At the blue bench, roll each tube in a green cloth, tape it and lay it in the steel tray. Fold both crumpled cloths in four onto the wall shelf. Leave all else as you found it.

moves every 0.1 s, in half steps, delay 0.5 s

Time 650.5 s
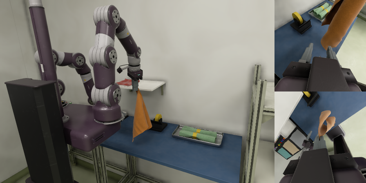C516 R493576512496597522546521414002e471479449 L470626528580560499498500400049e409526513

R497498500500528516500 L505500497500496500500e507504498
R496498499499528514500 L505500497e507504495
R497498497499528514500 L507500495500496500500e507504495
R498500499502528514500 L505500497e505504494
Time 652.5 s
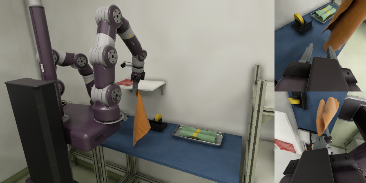C516 R492576512483594531480527406002e473479448 L475627527581559505506500400049e413526511

hold
hold
hold
hold
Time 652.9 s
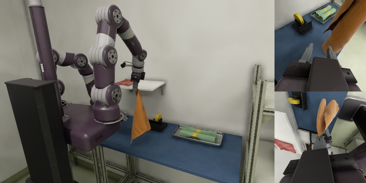C516 R492576512483594531480527406002e473479448 L475627527581559505506500400049e413526511

hold
hold
hold
hold
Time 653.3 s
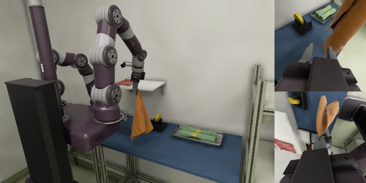C516 R492576512483594531480527406002e473479448 L475627527581559505506500400049e413526511

hold
hold
hold
hold
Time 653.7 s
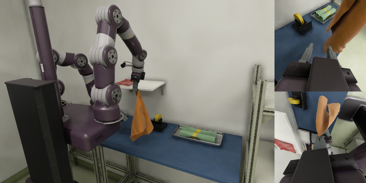C516 R492576512483594531480527406002e473479448 L475627527581559505506500400049e413526511

hold
hold
hold
hold
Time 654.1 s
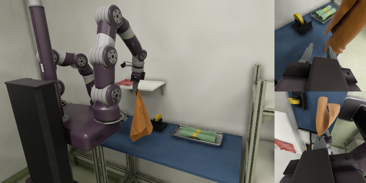C516 R492576512483594531480527406002e473479448 L475627527581559505506500400049e413526511

hold
hold
hold
hold
